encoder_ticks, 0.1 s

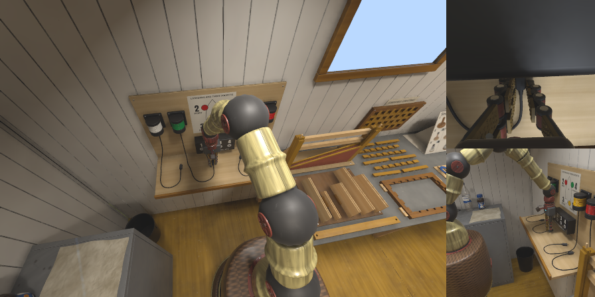R joints -11 30 25 86 -1 38 14, 642 122 29, 2 -1 -100, -3 -100 1, 16. Torso joints 320. Camera 56 179 876, 62 -13 -78, -19 -98 0
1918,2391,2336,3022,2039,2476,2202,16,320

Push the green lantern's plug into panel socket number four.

1922,2352,2331,3046,2040,2497,2197,7,320
